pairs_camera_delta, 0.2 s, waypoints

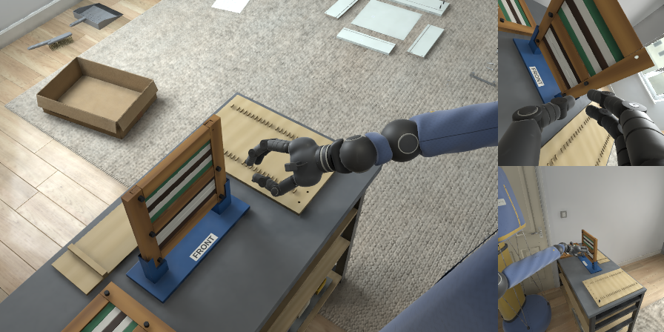R 22 7 1234, -78 12 61, -16 -99 -1, 19, tips 0 -21 177, 15 20 178, -15 19 178. Base. Camera 1189, -2 -65 -76

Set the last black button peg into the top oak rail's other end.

position x=+33 y=-16 z=+35 rotation rx=-0.3 ry=+2.9 rz=-9.7 grip=-1 thumb thumb_x=+0 thumb_y=+0 thumb_z=+0 index index_x=+0 index_y=+0 index_z=+0 middle middle_x=+0 middle_y=+0 middle_z=+0 | base forward=+0 left=+0 turn_left=+0.0
